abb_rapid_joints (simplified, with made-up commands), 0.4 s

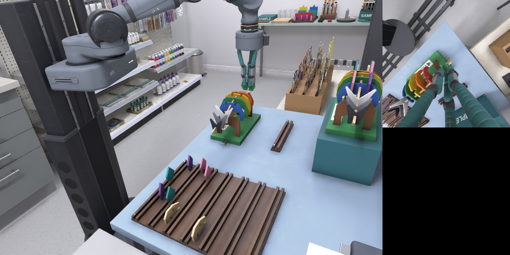R joints 23 -65 66 50 -21 76 34, 573 273 949, -1 0 -100, 23 97 -1, 11. Torso joints 853. Base. Camera 696 -759 1342, -31 81 -49, 95 30 -9
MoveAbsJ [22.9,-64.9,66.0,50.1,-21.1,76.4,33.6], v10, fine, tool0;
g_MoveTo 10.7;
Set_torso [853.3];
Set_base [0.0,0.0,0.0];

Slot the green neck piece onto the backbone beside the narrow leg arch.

MoveAbsJ [23.5,-65.5,66.1,50.3,-20.8,75.6,33.7], v10, fine, tool0;
g_MoveTo 0.3;
Set_base [0.0,0.1,0.0];
